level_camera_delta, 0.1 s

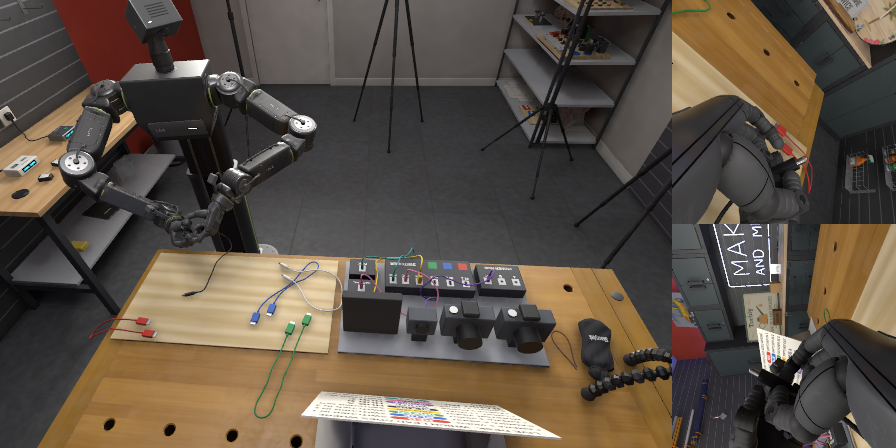R -436 704 753, 78 -57 -25, 5 45 -89, 0, tips 14 29 90, 16 46 91, 6 37 53, -8 36 47, -18 35 43. L -447 698 745, -95 21 -23, -30 -47 83, 14, tips 14 -21 90, 14 -58 92, 5 -37 62, -8 -34 55, -18 -33 49. Base. Camera 925, -2 68 74, 100 4 0

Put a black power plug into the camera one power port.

R500500500t502511494i502489492m500500500r500500500l501499501 L520495504500500500501t500500500i499500500m500500500r500500500l501500501 B500500500
